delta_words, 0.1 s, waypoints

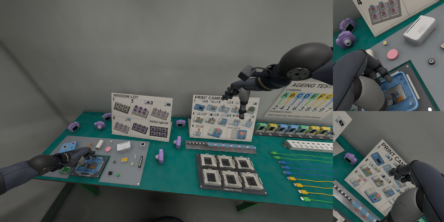R 261 269 347, 0 100 0, -11 0 99, 96, tips 15 -12 123, 21 106 124, 4 106 125, -13 107 122, -28 104 102. L -406 603 282, 16 99 -1, -8 0 -100, 8, tips 16 -30 124, 16 -63 124, 7 -44 73, -10 -40 66, -21 -39 59. Base. Camera 656, 0 65 76, 100 0 0

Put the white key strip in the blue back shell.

R down 1 L right 30 away 10 ccw 4 tipright 1 open 2t499500500i499499500m500501501r500500500l499499500 B500500500
